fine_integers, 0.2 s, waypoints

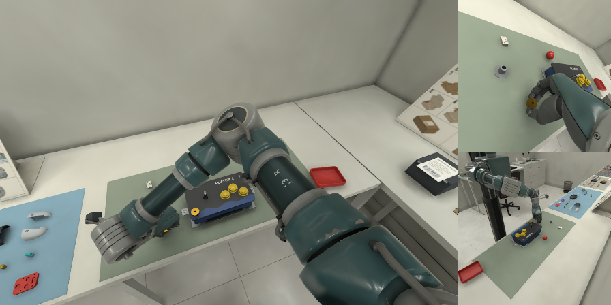R 432 69 15, 0 0 -100, 75 -66 0, 17, tips 15 31 124, 24 63 125, 7 63 125, -10 43 56, -22 42 51. Base. Head -20 46. Camera 129 -29 606, 65 -24 -72, -34 -94 0
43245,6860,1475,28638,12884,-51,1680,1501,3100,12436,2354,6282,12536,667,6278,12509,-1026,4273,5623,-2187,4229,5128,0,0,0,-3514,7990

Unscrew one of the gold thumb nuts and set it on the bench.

43294,6811,1354,28624,12867,-62,159,1551,4200,12086,2254,5681,12336,617,5828,12309,-1061,4229,5577,-2147,4225,5125,2,1,0,-3520,7989
